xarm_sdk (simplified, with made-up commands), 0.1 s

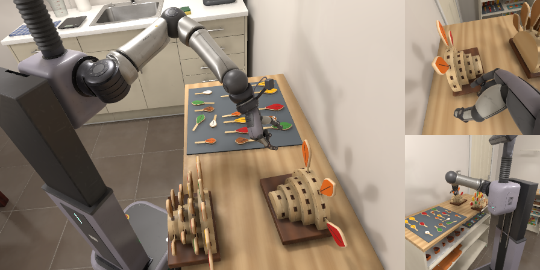R 210 -618 156, 42 -66 -63, -87 -9 -49, 34, tips 13 8 105, 12 71 105, 5 37 62, -8 34 55. Base. Camera -377 -756 712, 62 42 -67, 47 -87 -11
arm.set_servo_cartesian([209.9, -618.4, 156.3, -142.2, -37.4, -109.5])
arm.set_gripper_position(356)
arm.move_thumb(12.6, 7.6, 104.6)
arm.move_index(12.4, 71.3, 105.1)
arm.move_middle(5.3, 36.7, 62.0)
arm.move_ring(-8.2, 33.6, 55.2)
base.move(0.0, 0.0, 0.0)

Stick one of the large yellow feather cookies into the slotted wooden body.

arm.set_servo_cartesian([268.7, -594.4, 156.2, -160.1, -33.2, -93.1])
arm.set_gripper_position(357)
arm.move_thumb(12.7, 7.2, 104.6)
arm.move_index(12.4, 71.0, 105.9)
arm.move_middle(5.3, 36.7, 62.1)
arm.move_ring(-8.2, 33.9, 55.0)
base.move(-0.1, 0.0, 0.0)
